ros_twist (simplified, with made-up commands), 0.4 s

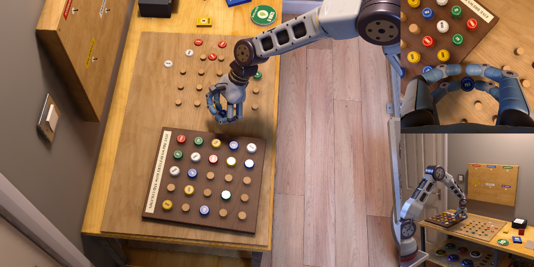R 933 -43 73, 37 32 -87, 64 -77 -1, 5, tips 18 -16 127, 18 5 124, -18 20 131, -18 -20 131. Base. Camera 821 720 1370, 11 -47 -88, -99 -11 -6

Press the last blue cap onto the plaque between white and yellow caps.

twist: {linear: {x: 0.111, y: 0.205, z: 0.000}, angular: {x: 0.00, y: 0.00, z: 0.00}}
gripper: {position: 0.005}
thumb: {thumb_x: 0.000, thumb_y: 0.000, thumb_z: 0.000}
index: {index_x: 0.000, index_y: 0.000, index_z: 0.000}
middle: {middle_x: 0.000, middle_y: 0.000, middle_z: 0.000}
ring: {ring_x: 0.000, ring_y: 0.000, ring_z: 0.000}
cmd_vel: {linear: {x: 0.000, y: 0.000}, angular: {z: 0.000}}
